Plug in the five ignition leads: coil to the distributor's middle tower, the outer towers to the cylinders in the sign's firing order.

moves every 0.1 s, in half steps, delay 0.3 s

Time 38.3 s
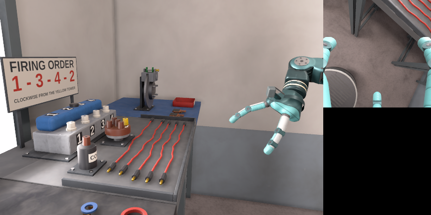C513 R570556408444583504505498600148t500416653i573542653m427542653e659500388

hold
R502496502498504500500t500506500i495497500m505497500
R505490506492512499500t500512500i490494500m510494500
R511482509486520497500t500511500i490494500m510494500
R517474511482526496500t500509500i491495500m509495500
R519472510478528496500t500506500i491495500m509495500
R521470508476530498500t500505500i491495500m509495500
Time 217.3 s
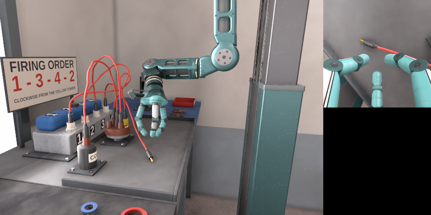C513 R491562435499595468486532594032t500475653i521512652m479512652e548500448

hold
R500500500500500500500
hold
hold
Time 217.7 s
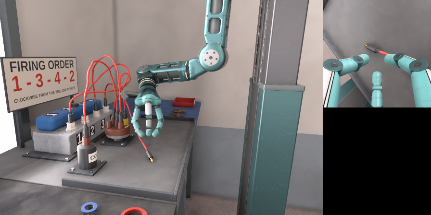C513 R489563434505591458492542590032t500475653i521512652m479512652e544500449

R499514490494492499500
R498526478490484499500
R496532474486480497500
R496530474486480497500
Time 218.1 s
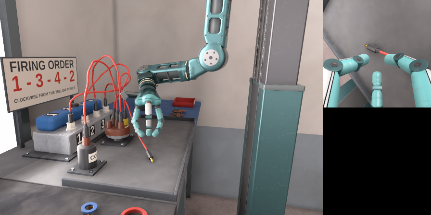C513 R489563434505591458491542590032t500475653i521512652m479512652e542500450

R502526472486482497500
R506522472488482497500
R506520480490486499500
R503518490494490499500
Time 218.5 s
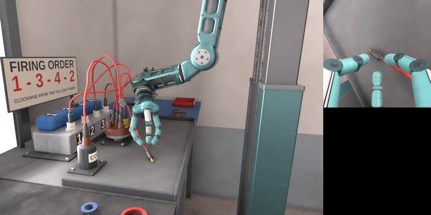C513 R489569428513586451480551584032t500475653i521512652m479512652e533499453

R502516496
R500514500t500503500i498499500m502499500
R500510500t500509500i496498500m504498500
Rt500505500m504498500
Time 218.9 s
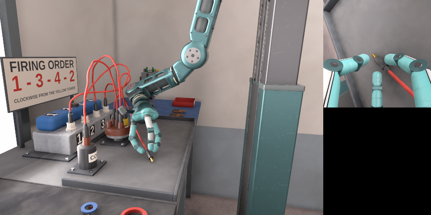C513 R490573424519583447473556578032t500475653i521512652m479512652e527498454

R500504500t500505500i496498500m504497500
Rt500504500i496498500m504497500
R500504500i496498500m504497500
Rt500502499i498499499m503499499
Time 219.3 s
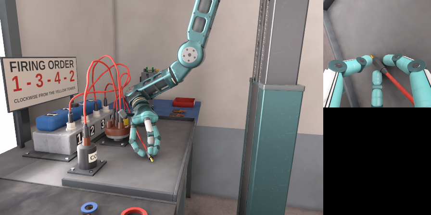C513 R490575424519583447473556578022t500482653i517510652m483510653e525498454

R500502500t500504497i494497496m506496496
R500502500t500507496i490494494m510494494
Rt500507497i488493494m511493494
Rm511494494
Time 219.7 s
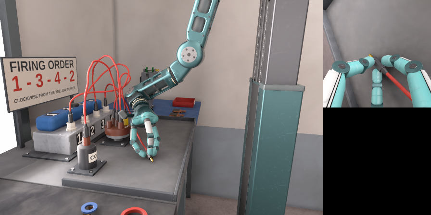C513 R490576424519583447473556578016t500486652i515509653m485508653e525498455

R500494500t500503499
R500484500
R500470500502504500500i489494494
R500462500504506500500
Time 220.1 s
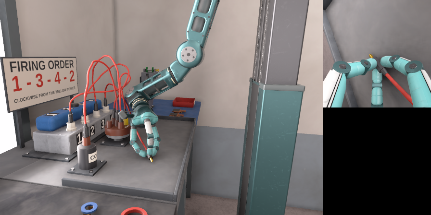C513 R490576424519583447473556578011t500490650i514508652m486508652e525498455

R502474500i489494494
Ri489494494m512494493
Ri489494494
Ri489494494
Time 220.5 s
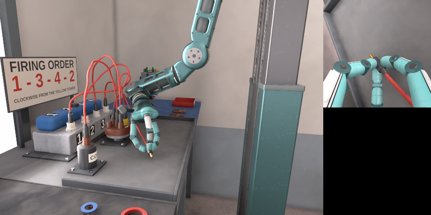C513 R490570425518584449475554580011t500490650i514508651m486508652e531499453

Ri489495494m511494494
Ri489495494
R503494492504502502500i489495494m512494494
R508482481510506505500i489495494m512494494
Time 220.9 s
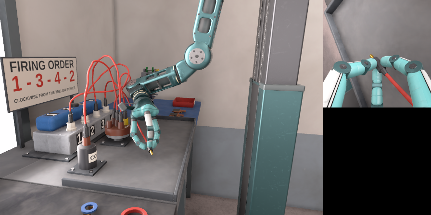C513 R490570425518584448475555580011t500490650i514508651m486508652e531499453

R513478465515512507500i488495494m512494494
R516480453523518510500i488495494m512494494
R516478451527522512500i488495495m512494494
R512472455527524512500i488495494m512495493
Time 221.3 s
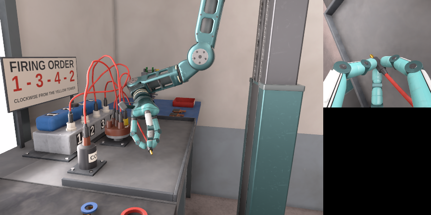C513 R491567422514587452476550583011t500490650i514508651m486508652e540500450

R505468462527524510500i488495494m512495494
R497462466529522510500i488495494m512495494
R488458471531516509500i488495494m512495494
R482456476534510505500i488495494m512495494
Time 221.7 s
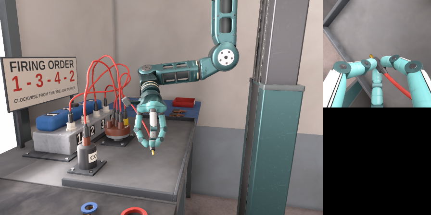C513 R493562413501595469487531594011t500490650i514508652m486508652e556499451

R481458488534510501500i488495494m512495494
R484458503534508497500i488495494m512495494
R490456519536508497500i488496494m512495494
R497454536538508497500i488496494m512495494
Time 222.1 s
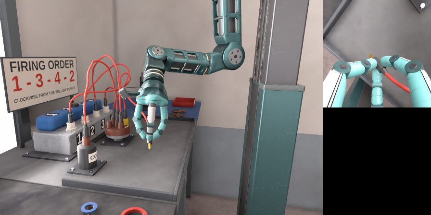C513 R491554408493600493496507600011t500490650i514508652m486508652e554499454

R497456558536510499500i487496494m512495494
R489462581534512501500i487496494m512495494
R470478594532510503500i487496494m512495494
R446496592528508504500i487496494m512495494
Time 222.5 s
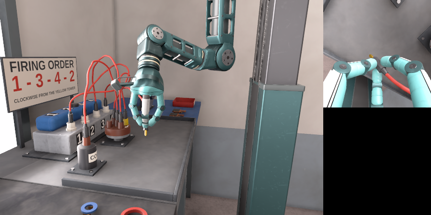C513 R489545414495598520502480598011t500490650i514508652m486508652e547500452

R427510582524508504500i487496494m512496494
R416516569520506502500i487496494m512496494
R411514559518506500500i487496494m512496494
R411508551516506497500t500502499i487496494m512496494
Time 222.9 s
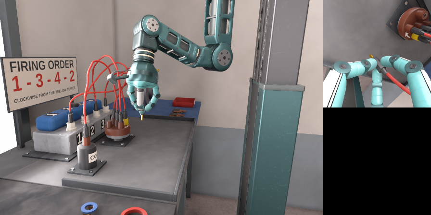C513 R481541433495592540510461591011t500490650i514508652m486508652e543500449

R413506551514506497500i487496494m513496494
R419508557514506495500i487496494m513496494
R435512553510504495500i487496494m513496494
R461516539506502497500t500504498
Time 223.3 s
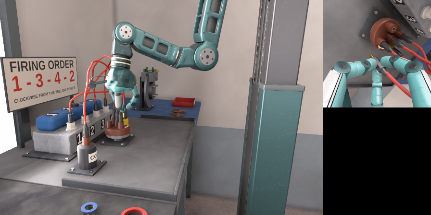C513 R463543446499586551514449585011t500490650i514508652m486508652e526498446

R480514524
hold
Rm512493494
hold
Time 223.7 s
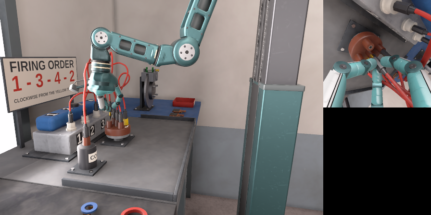C513 R451546455504582557515443581011t500491650i514508652m486508652e517496446

hold
hold
hold
hold
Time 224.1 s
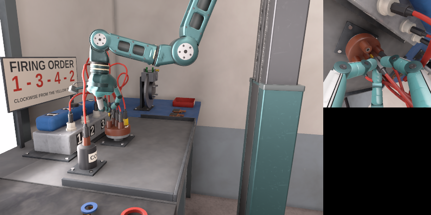C513 R451546456503582557515443581011t500491650i514508651m486508652e517496446

hold
R498512504
R498520506
R500522504
R500520502
R502520500
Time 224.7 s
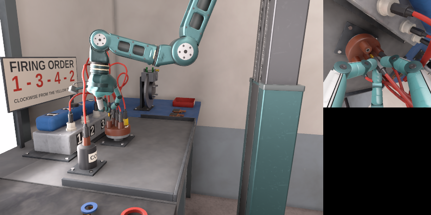C513 R451547456503582557515443581011t500491650i513508651m486508652e516495446

R502518500
R502514500
R502508502
R502504502488500501500
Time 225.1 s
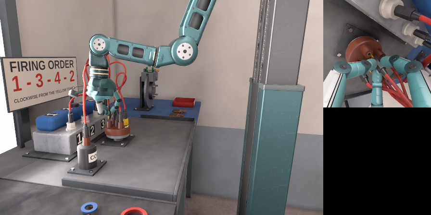C513 R450550456503582558515443581010t500491650i514508651m486508652e516496446

R502502502476500502500
R502500504470500501500
R501500506470500501500
R500502504480498502500
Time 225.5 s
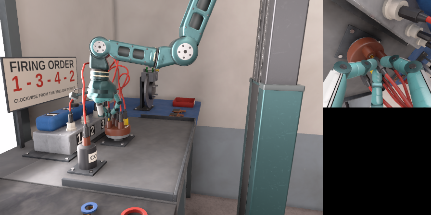C513 R450551456503585553515447583010t500491649i514508651m486508652e517496447

hold
hold
R500502502498500500500
hold
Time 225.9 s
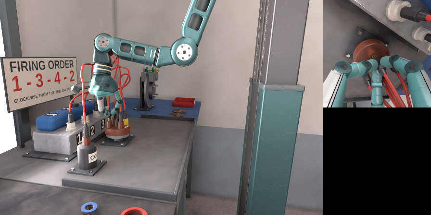C513 R450551456502592539515461591009t500493649i514508651m486508652e518496450

hold
Rt500506497i483490490m518490489
Rt500509495i479488487m522487486
R500506502t500509495
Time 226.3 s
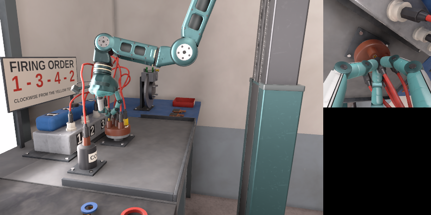C513 R450551456502592538515462591009t500493649i514508651m486508652e518496450

R500512502i479488486
R502516502
R502520502
R502520502i479488487m522487486
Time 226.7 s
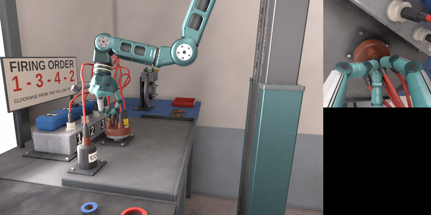C513 R450551456502592538516462591007t500495648i513508651m487508652e517496450

R500516502
hold
hold
R500506502t500512493i474485482m527484481
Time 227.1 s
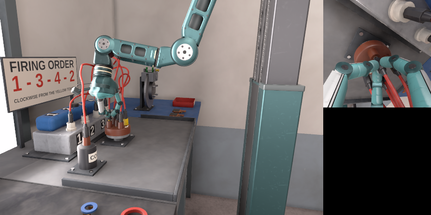C513 R450553456502592539515462591007t500495648i513507651m487508652e517496450

R498502500t500516489i469482475m533481474
R498500500t500509494i476486484m525486483
Rt500493501i493496495m508496494
R500498502t500482505i506503501m495503500
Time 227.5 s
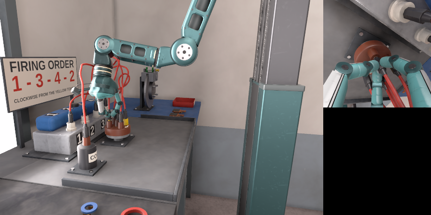C513 R450553456503592539515462591006t500496647i513507651m487508652e517496450

R500496502500498500500t500481505i508504501m493504501
R501490506504494498500i508504501m492504501
R501482508508488495500t500496501i506504501m492505501
R505480510509484493500m492504501
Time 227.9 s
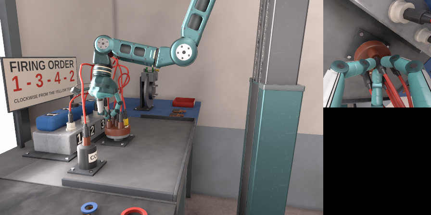C513 R450553456503592538515462591021t500481652i517510652m485509651e517496450

R505480510509484493500t500503500i499500501m499501502
R503490508504490494500t500508500i492496500m507496501
Rt500508500i489494500m508495501
Ri495497500m505497500
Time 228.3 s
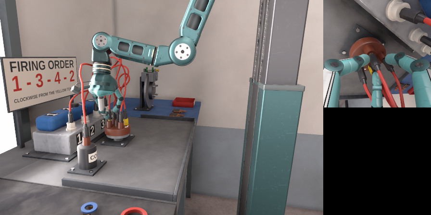C513 R451549458502590544505456589031t500477653i522513653m480511652e516496449

R498502502t500499500i495497500m505497499
Rt500507497i492496496m509495495
R498504502t500508497
R498504502m507496496
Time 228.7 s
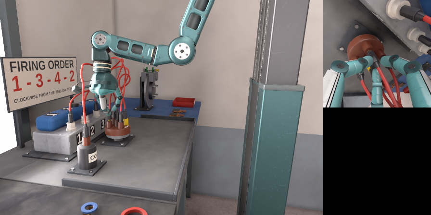C513 R451549458503589545503455589016t500483653i514508653m486508653e515495449

R500506502t500507497i496497497m507496496
R500512500t500507497i494497497m508495496
R500518500t500508496i493496496m510495495
R500524500t500508497i492496496m511494495
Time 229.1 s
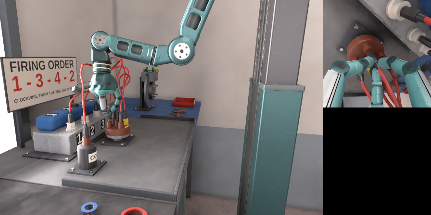C513 R451549458503589545503455589009t500485652i510506651m489506652e515495449

R502528500t500508496i491495495m512493494
R502532500t500506497i493496496m509495495
R502536500t500503499i497498498m506497497
R502536500i497498499
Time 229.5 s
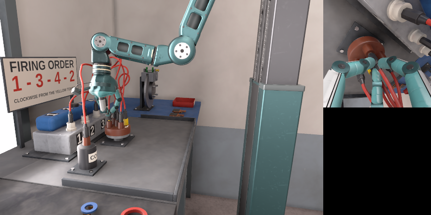C513 R450550458502589545503455589008t500488651i510506650m489506651e515495449

R502532502
hold
hold
hold
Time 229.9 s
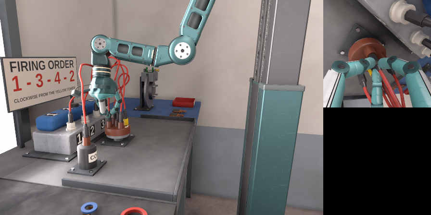C513 R450552457502589546503454589008t500488651i510506650m488507650e515495449

hold
R502516502
R500502500
R498498500
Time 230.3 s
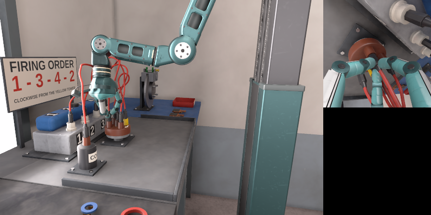C513 R450552457502589546503454589009t500488651i510506650m488507650e515495449

R498498500m506496498
R500498500t500500499i500500499m503498499
Rt500494500i506504501m496502500
Rt500490501i510506502m492505501
